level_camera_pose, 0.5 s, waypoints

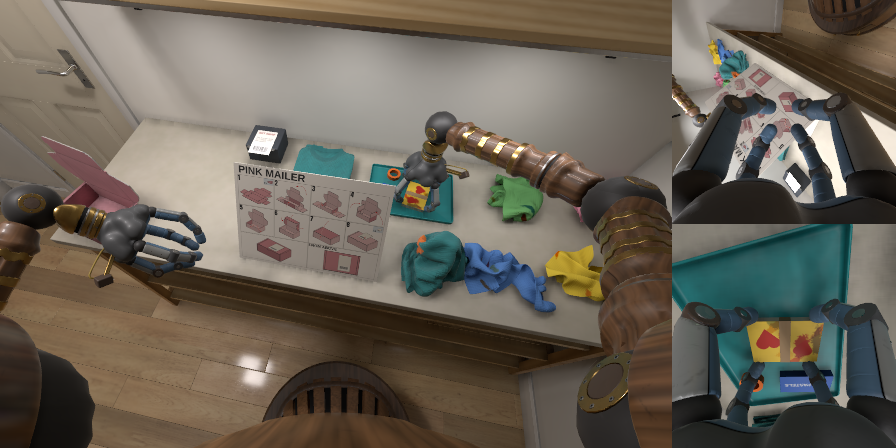R 276 833 638, 0 100 0, -93 0 -38, 102, tips 0 -61 178, 61 -2 178, -2 60 178, -62 2 178. L -335 644 327, 74 67 3, -44 53 -72, 39, tips 0 29 179, 29 0 179, 0 -29 179, -29 0 179. Base. Head 0 58. Camera 1678, 0 85 53, 100 0 0
R569708409500600500407500462102t500500500i500500500m500500500r500500500 L416661332574567503456553428039t500500500i500500500m500500500r500500500 B500500500 E500500

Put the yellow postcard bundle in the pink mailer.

R567690409500600500407500462087t500507499i490507498m505490499r513492498
